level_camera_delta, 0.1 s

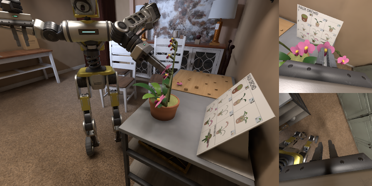R -531 78 631, 4 99 -14, -70 -7 -71, 19. L 88 147 493, 78 58 -23, -30 2 -96, 10. Base. Camera 1244, 0 46 89, 100 0 0

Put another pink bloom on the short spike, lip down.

R500500500 L502502499500500500490 B500500500
